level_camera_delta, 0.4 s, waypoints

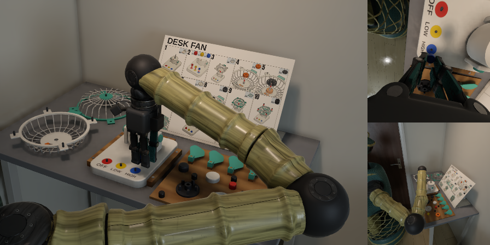R -78 642 968, 0 100 0, 49 0 87, 19. Camera 1543, 2 49 87, 100 -4 0

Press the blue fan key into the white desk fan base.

R487508506500496501491
